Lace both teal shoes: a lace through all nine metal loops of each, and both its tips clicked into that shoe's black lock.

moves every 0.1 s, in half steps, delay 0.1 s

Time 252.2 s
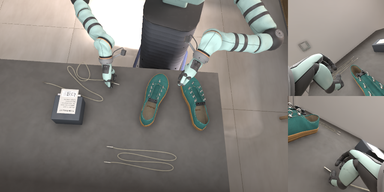C567 R479750373529595491471500404007t515525590i515553592m506536562e439708467 L548703352458588480528534590007t514474591i515447592m506463562e646686396

R502508502
R502508502
R502508502
R502508502
R502508502
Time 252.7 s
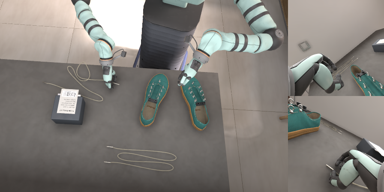C567 R480754374530595491472500404007t515525590i515553592m506536562e440710467 L548703352458588480528534590007t514474591i515447592m506463562e646686396

R500510502
R500496502
Ri499500501
hold
hold
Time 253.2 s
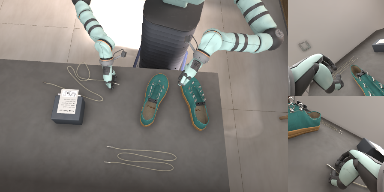C567 R480754374530595491472500404007t515525590i515553591m506536562e440710467 L548703352458588480528534590007t514474591i515447592m506463562e646686396

R502498502
hold
Rt500502500i500498500
Rt500504500i501495500
Rt500504500
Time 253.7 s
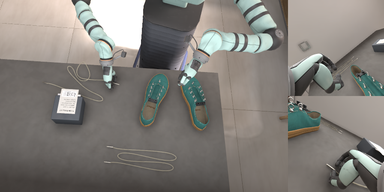C567 R480754374530595491471500404005t515526590i515552592m506536562e440710467 L548703352458588480528534590007t514474591i515447592m506463562e646686396

Ri501495500
Rt499502500i500495500
Rt499502500i500495500
Rt500503500i501496500
R500500502t500503501i500497500
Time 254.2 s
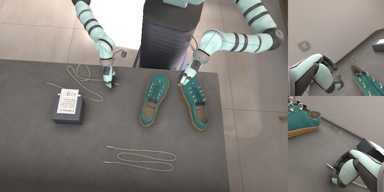C567 R480754374530595491471500404000t515530590i516544592m506536562e440710467 L548703352458588480528534590007t514474591i515447592m506463562e646686396

Rt500499500i500499500
R500498502t500502499i500497498
Rt500503498i501496497m500500497
Ri501496498
hold
